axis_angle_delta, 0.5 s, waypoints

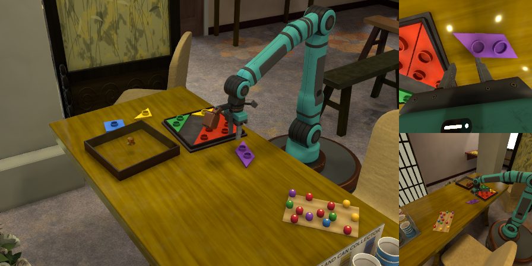R 596 30 76, 0 -1 -100, 11 99 -1, 45. Base. Camera 1700 1205 1041, -53 -68 -51, -79 61 0

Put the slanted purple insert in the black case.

position: -1.4 4.1 -2.6; rotation: -0.02 0.11 0.99 0.4
base: 0.0 0.0 0.0
